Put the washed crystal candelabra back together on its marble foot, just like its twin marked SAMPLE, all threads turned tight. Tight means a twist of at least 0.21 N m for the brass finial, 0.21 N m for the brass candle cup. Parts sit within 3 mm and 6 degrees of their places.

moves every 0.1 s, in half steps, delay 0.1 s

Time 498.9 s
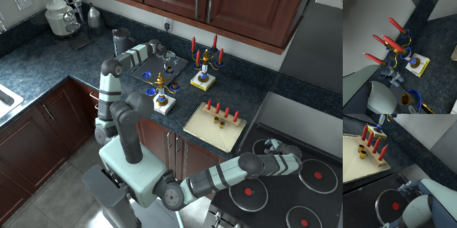C551 R617764402475597507529500596074t512496604i520583605m505583605r492534555e567694347 L497729524500600500428499431052t513493604i520428605m505428605r492466556e434670450

L491498526501464498500
L491498524500466500500
L492498516502476501500
L494500511502486501500
L496498505500494500500
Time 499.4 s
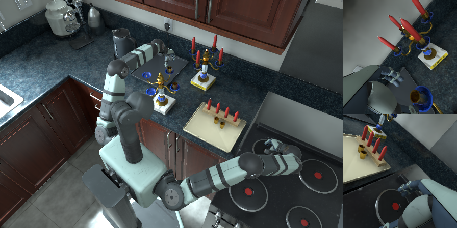C551 R617764402475597507529500596074t512496604i520583605m505583605r492534555e567694347 L496728530500600500450500413052t513493604i520428605m505428605r492466556e440671450

hold
hold
hold
L496504499t500495500i500504500m500503500
L496510499t500493500i500506500m500505500
L498520499
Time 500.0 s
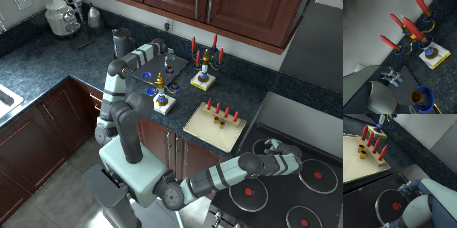C551 R617763402475597507529500596074t512496604i520583605m505583605r492534555e567694347 L496729530500600500452500413051t513492604i520429605m505429605r492466556e441672450

L498526499t500496500i500505500m500505500
L498530499t500497500i500502500m500501500
L498530499t500486498i499507499m500506498r500500498
L498526499t499499500i500501500m500502500r499500500
L496520499t500493500i500504500m500505500r500500499
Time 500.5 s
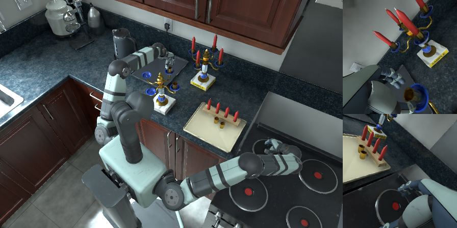C551 R617764402475597507529500596074t512496604i520583605m505583605r492534555e567694347 L496736531500600500451500413034t513483604i520437605m505435605r492466555e441673451

L496516499t500506501i500498501m500499501r500500501
L497512497
L498510499
L498510499i500499500
L497508500
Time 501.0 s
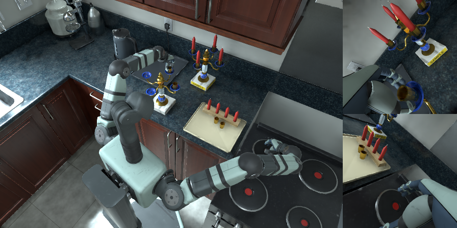C551 R617764402475597507529500596074t512496604i520583605m505583605r492534555e567694347 L496740531500600500451500413035t513484604i520437606m505437605r492466555e441674452

L496504499
hold
hold
hold
L498498499500488500500
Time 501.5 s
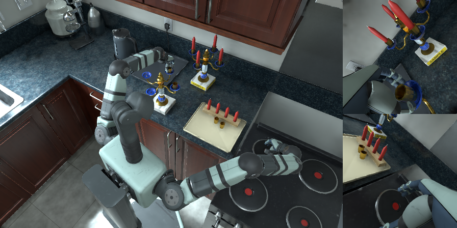C551 R617764402475597507529500596074t512496604i520583605m505583605r492534555e567694347 L496741531500600500451500413036t513485604i520437605m505437605r492466555e441674453

L498498499500476500500
L498500499500472500500
L498498499500476500500
L497498497500486500500
hold
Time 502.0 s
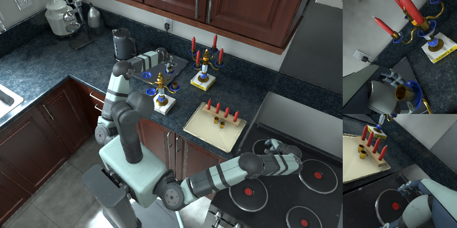C551 R617764402475597507529500596074t512496604i520583605m505583605r492534555e567694347 L496741531500600499469499405036t513485604i520437605m505437605r492466556e445674451

hold
hold
L497500500t500497500i500504500m500503500
L496500502t500493500i500507500m500507500
Lt500490500i500510500m500510500
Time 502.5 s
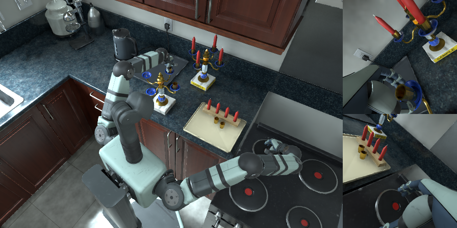C551 R617763402475597507529500596074t512496604i520583605m505583605r492534555e567693347 L496741531500600499470499405032t513484604i520439605m505438605r492466555e446674451

Lt500493500i500506500m500505500
L497500500500506500500t500501500i500501500m501500500
L496500499500516500500t501487496i499507497m500505497r500500499
L496500499500524500500t502474491i498513496m500512495r500500497
L496498499500526500500t503467485i498517493m499515493
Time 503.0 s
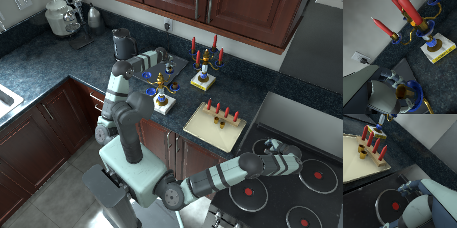C551 R617764402475597507529500596074t512496604i520583605m505583605r492534555e567694347 L495741531499600500462499407022t513479604i520443605m505443605r492466555e444674452

L496498499500526500500t503468486
L497498500500526500500t502471488i498518494m499514495r500500498
L496498502501526498500t501473489i498516495m500513495r500500498
L496498502501526498500r500500498
L496498502500528500500t499469486i497517494m501513494r500500498
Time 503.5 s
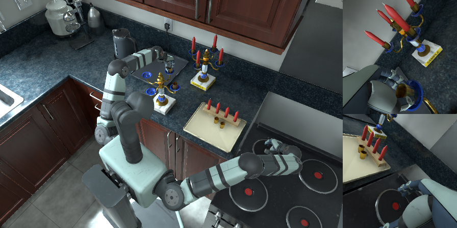C551 R617764402475597507529500596074t512496604i520583605m505583605r492534555e567694347 L495741531500600500441500419020t517477604i521444605m504446604r492466551e439675454

L497498500500528500500t498468485i497519493r500500498
L497498500500526500500r500499498
L497498500500526500500t496468485r500499498
L498498499500524500500
L498498499500518500500t493469486m500511495r500499499
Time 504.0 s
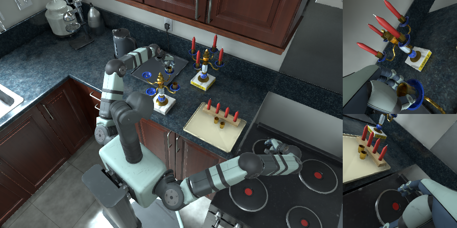C551 R617763402475597507529500596074t512496604i520583605m505583605r492534555e567694347 L495741532499600500424500435019t520477604i521444605m504447604r492465548e436677457

L498498499500512500500
L497498497498510499500t492470487i497518494r500499499
L497500497498510499500t491471488m501509496
L498500499500498500500
Lt490471488
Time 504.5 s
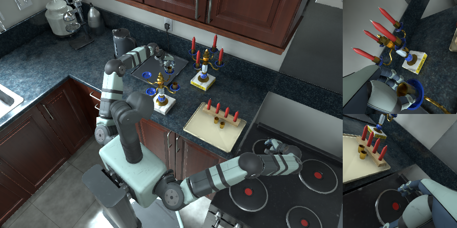C551 R617764402475597507529500596074t512496604i520583605m505583605r492534555e567694347 L495741532500600500419500442019t519477604i521443606m504447604r492464547e434679459

hold
Lt491471487
hold
L498500499500500500500t496480493i498512496m501506497
L500500497500492500500t498495499i499503499m500502499
L500498497500486500500t500501500i500499500m500499500
